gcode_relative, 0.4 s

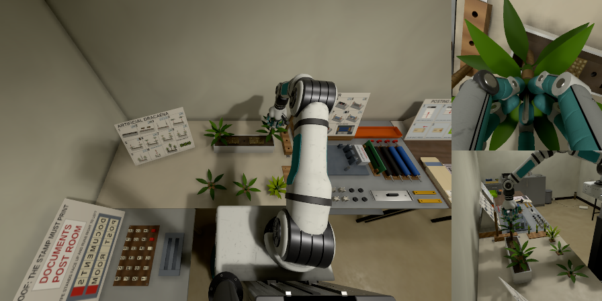R 713 -111 246, -1 -4 -100, 59 80 -3, 18, tips 0 -17 146, 16 -5 146, 10 13 146, -11 14 146, -16 -5 146. Base. Head 0 57. Camera 14 186 1048, 54 0 -84, 0 -100 0

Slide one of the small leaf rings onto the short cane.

G91 G1 X0.0 Y0.0 Z0.0 A0.0 B0.0 C0.0 S28.8
M100 (thumb) 0.0 -3.3 0.0
M100 (index) 4.2 -1.1 0.0
M100 (middle) 2.7 2.6 0.9
M100 (ring) -2.1 2.3 0.0
M100 (little) -3.2 -1.3 0.0
